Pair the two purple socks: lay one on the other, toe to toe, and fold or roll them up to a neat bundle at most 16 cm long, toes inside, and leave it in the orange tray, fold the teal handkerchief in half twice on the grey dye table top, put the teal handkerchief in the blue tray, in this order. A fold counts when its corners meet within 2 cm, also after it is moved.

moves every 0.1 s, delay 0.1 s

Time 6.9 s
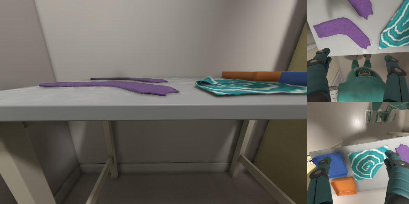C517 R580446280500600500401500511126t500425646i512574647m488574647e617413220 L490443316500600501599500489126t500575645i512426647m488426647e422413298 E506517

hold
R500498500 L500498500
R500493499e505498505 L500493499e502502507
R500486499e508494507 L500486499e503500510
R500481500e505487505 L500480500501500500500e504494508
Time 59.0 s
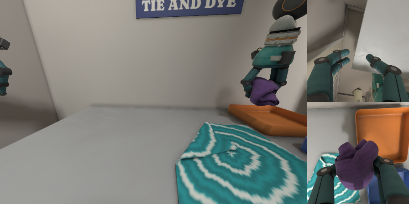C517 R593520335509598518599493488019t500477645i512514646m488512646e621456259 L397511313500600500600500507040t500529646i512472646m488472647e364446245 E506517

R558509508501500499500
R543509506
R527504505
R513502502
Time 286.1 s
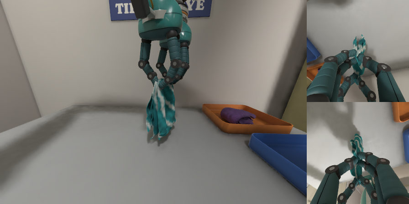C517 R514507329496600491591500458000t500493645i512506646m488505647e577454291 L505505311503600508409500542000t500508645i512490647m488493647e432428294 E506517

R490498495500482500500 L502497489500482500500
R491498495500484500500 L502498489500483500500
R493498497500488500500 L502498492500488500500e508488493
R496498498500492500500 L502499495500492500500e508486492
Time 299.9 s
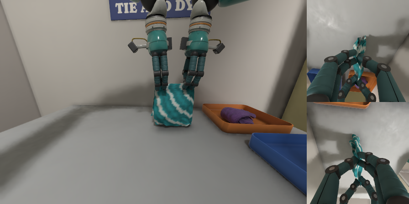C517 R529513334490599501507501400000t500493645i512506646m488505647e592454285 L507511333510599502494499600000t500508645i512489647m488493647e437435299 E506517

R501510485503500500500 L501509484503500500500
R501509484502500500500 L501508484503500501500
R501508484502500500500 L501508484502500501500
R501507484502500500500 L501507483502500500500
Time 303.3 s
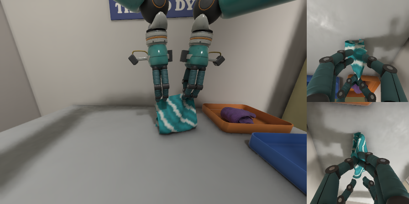C517 R529521334490599506507507400000t500493645i512506646m488505647e595457285 L508519333509599508493493600022t500520645i512481646m488481646e437437299 E506517

Lt500501500i500499500m500499500
L497500499500500499500
L493501499499500497500
L487502499499501496500
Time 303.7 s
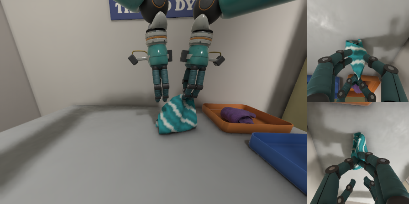C517 R529521334490599506507507400000t500493645i512506646m488505647e595457285 L507519333510599508493493600026t500522645i512479646m488479647e436437299 E506517

L482502499499501494500t500503500i500497500m500497500
L482503499499500492500
L484505499499500490500e470505495
L488509499499501488500
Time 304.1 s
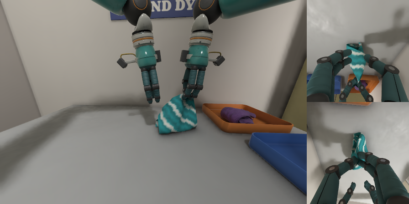C517 R529521334490599506507507400000t500493645i512506646m488505647e595457285 L501520332519598507494495600030t500524645i512477646m488477646e425439298 E506517

L491512499499501486500
R500500500 L493514499499500484500
L494514499499500484500
L495514499500500484500
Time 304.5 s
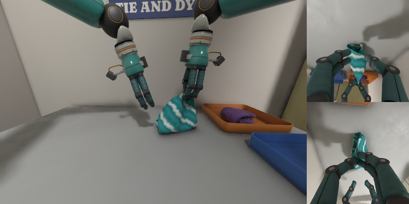C517 R529521334489599506507507400000t500493645i512506646m488505647e595457285 L497524332539592505493497600032t500525645i512476646m488476647e412445296 E506517

L495514499500500484500
L495514499499500484500
L494514500499500484500
L495514500499500484500
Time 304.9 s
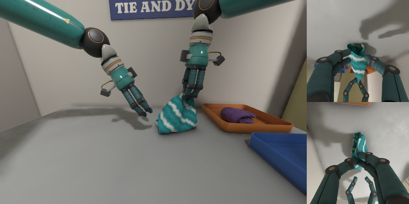C517 R529520334490599506507507400000t500493645i512506646m488505647e595457285 L495530331559580504493500600032t500525645i512476646m488476647e400456293 E506517

L496513499500501486500
L496510499500500489500
L498506500500500493500
L499503500
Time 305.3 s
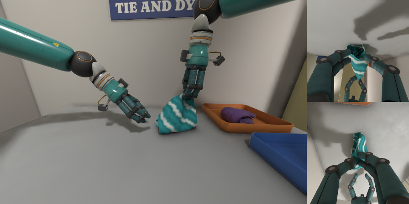C517 R529520334490599506507507400000t500493645i512506646m488505647e595457285 L494535331575566504494502600032t500525645i512476646m488476647e393469289 E506517

L500501499500500499500
hold
L500500500
Lt500501500i500499500m500499500
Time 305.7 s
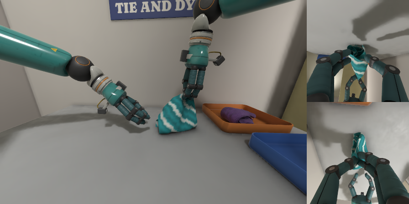C517 R529520334490599506507507400000t500493645i512506646m488505647e595457285 L493536331577564504494502600032t500525645i512476646m488476647e392471288 E506517

R500497500499500501500 L501497501
R499492500499500502500 L501493500
R499486500499500505500 L501488500
R498482500498500507500 L502483501
R498479500498500508500 L503480501
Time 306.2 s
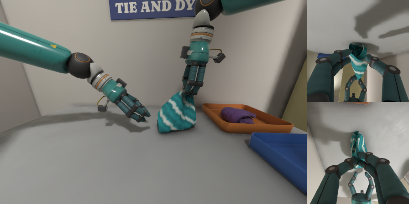C517 R529517334486599505506506400000t500493645i512506646m488505647e596457284 L494533331577564504494502600033t500526645i512475646m488475647e391470288 E506517

R498478500497500508500 L503480500
R498477500497499508500 L503480500
R497477500498499508500 L503479501
R497478500498500508500 L502480501
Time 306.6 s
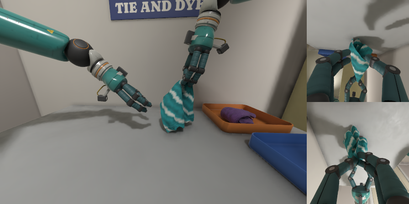C517 R527508334474597501506503400000t500493645i512506646m488505647e598455283 L495524332577564504494502600034t500526645i512475646m488475647e391465288 E506517

R498480500497500507500 L502482501
R499486500498500505500 L502487501
R498491500499500504500 L501491501
R499496500 L501496500
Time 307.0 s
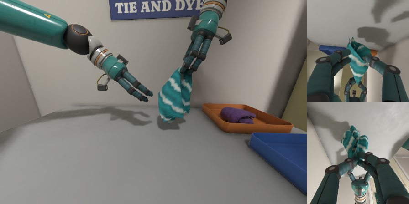C517 R526499334465593498506500400000t500493645i512506646m488505647e599454282 L496517332577564504494502600034t500526645i512475646m488475647e392461287 E506517

R500498500
L500500500
hold
hold
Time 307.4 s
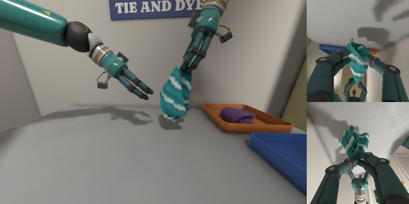C517 R526498334463593497506500400000t500493645i512506646m488505647e599454282 L496515332577564504494502600034t500526645i512475646m488475647e392461287 E506517

hold
hold
hold
hold
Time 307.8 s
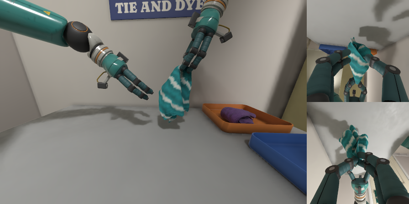C517 R526498334463593497506500400000t500493645i512506646m488505647e599454282 L496515332577564504494502600034t500526645i512475646m488475647e392461287 E506517

hold
hold
hold
hold
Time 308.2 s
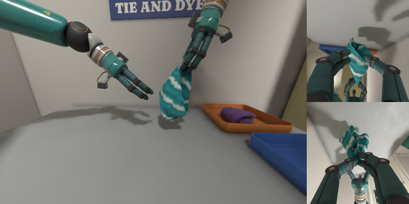C517 R526498334463593497506500400000t500493645i512506646m488505647e599454282 L496515332577564504494502600034t500526645i512475646m488475647e392461287 E506517

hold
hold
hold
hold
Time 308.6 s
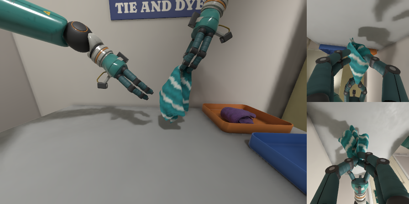C517 R526498334463593497506500400000t500493645i512506646m488505647e599454282 L496515332577564504494502600034t500526645i512475646m488475647e392461287 E506517

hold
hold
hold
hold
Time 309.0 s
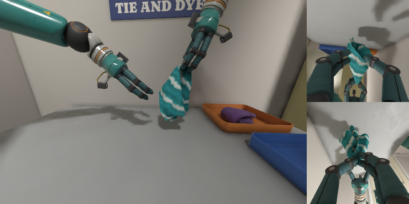C517 R526498334463593497506500400000t500493645i512506646m488505647e599454282 L496515332577564504494502600034t500526645i512475646m488475647e392461287 E506517

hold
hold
R500500500500497500500
R500500500501492499500
R500500501501486498500
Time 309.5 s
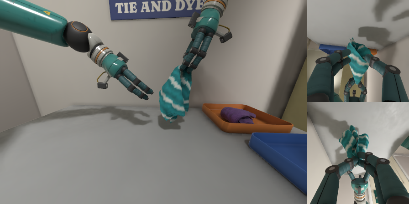C517 R526498334463593497508500400000t500493645i512506646m488505647e599454282 L496515332577564504494502600034t500526645i512475646m488475647e392461287 E506517

R499500501502482498500
R499500501502479498500
R499500500502477497500
R500500500503477497500
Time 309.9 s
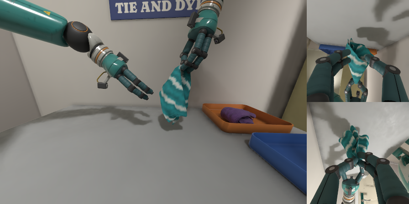C517 R526498334467594490533502406000t500493645i512506646m488505647e595455285 L496515332577564504494502600034t500526645i512475646m488475647e392461287 E506517

R500500501503477497500
R499500501502477497500
R499501500502477497500
R499501500502477497500
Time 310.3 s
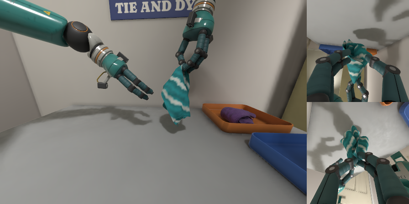C517 R526498334476595483564503423000t500493645i512506646m488505647e588455288 L496515332577564504494502600034t500526645i512475646m488475647e392461287 E506517

R499500500502478497500
R500499500502478498500
R500500501503477498500
R499500500503477498500
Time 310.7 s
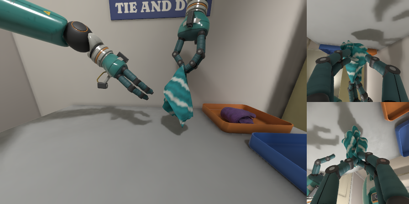C517 R526498334486597479586502449000t500493645i512506646m488505647e582454290 L496515332577564504494502600034t500526645i512475646m488475647e392461287 E506517

R499500500502480497500
R499500500501485498500
R499500500501490499500
hold
